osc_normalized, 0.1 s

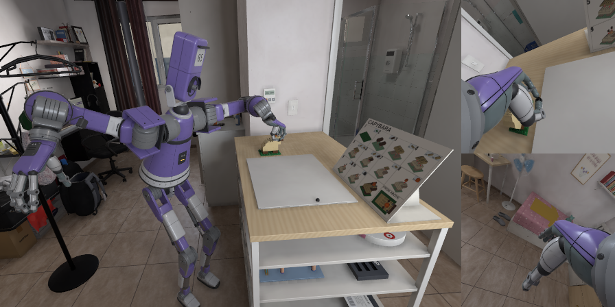R 209 -572 265, 0 0 -100, 54 -84 0, 96, tips 15 -12 123, 21 106 124, 4 106 125, -13 107 122. L 381 403 132, 0 -1 -100, -35 -94 0, 4, tips 18 -33 107, 18 -58 108, 7 -45 63, -10 -43 56. Base. Camera 894 -683 553, -57 73 -38, 80 60 -6

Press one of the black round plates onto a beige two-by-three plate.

[0.000, 0.000, 0.000, 0.000, 0.000, 0.000, -1.00, 0.000, 0.000, 0.000, 0.000, 0.000, 0.000, 0.000, 0.000, 0.000, 0.000, 0.000, 0.000, -0.069, 0.152, 0.036, -0.006, -0.004, 0.082, 1.00, 0.000, 0.000, 0.000, 0.000, 0.000, 0.000, 0.000, 0.000, 0.000, 0.000, 0.000, 0.000, 0.000, 0.000, 0.000]
